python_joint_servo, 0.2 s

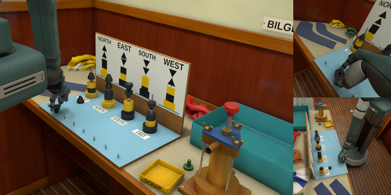R joints -26 75 97 -34 31, 549 269 863, -1 34 -94, 100 2 0, 15, tips 15 25 125, 15 65 126, 6 43 74. Torso joints 868. Camera -267 -483 1400, 83 37 -41, 43 -90 6
arm.servo_j([-0.449, 1.316, 1.702, -0.600, 0.543])
arm.gripper.move(0.015)
arm.move_thumb(0.015, 0.025, 0.125)
arm.move_index(0.015, 0.065, 0.126)
arm.move_middle(0.006, 0.043, 0.074)
torso.move(0.868)

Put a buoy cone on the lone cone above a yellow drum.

arm.servo_j([-0.450, 1.313, 1.704, -0.599, 0.543])
arm.gripper.move(0.000)
arm.move_thumb(0.016, 0.036, 0.122)
arm.move_index(0.017, 0.054, 0.123)
arm.move_middle(0.006, 0.043, 0.071)
